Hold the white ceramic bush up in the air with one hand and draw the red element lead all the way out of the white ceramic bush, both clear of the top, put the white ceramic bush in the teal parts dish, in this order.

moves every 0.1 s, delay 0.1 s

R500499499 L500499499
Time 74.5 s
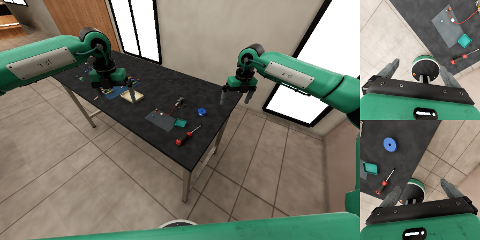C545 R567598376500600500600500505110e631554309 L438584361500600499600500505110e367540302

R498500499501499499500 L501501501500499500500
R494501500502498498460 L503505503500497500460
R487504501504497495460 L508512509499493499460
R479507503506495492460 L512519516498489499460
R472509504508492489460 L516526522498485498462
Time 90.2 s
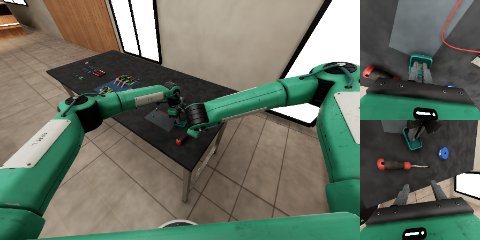C545 R525619355519585550548448570059e603545328 L500643385517598494535500594011e422570329

hold
hold
hold
hold
L499494499
L499487499
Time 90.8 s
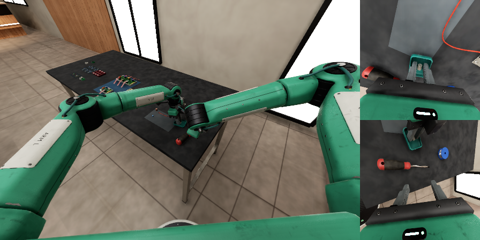C545 R525619355519585550548448570059e603545328 L500643385516599494535500594018e422570329

L498474499
L497464500
L493456502
L490454503500500500540
L489459505500500500540e495478499
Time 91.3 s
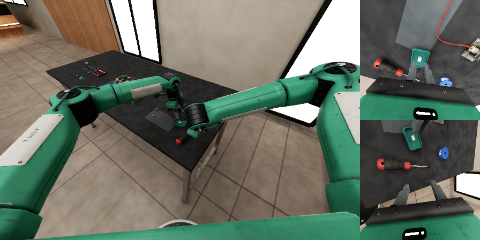C545 R525619355519585550548448570059e603545328 L499629386516599494535500594018e419563329

L490468504499500500536e498483500
L493480502e500491500
L496490500500500500500e502497501
hold
L500498499
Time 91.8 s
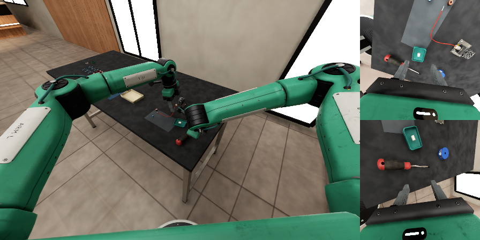C545 R525620355519585550548448570059e603546328 L495615388516599494535500594060e417556329

hold
hold
hold
hold
hold
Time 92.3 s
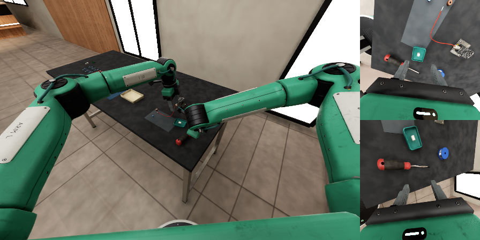C545 R525620355519585550548448570059e603545328 L495615389516599494535500594060e417555329

hold
hold
hold
hold
hold
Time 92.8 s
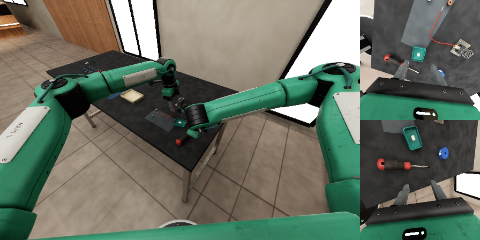C545 R525620355519585550548448570059e603545328 L495615389516599494535500594060e417555329

done
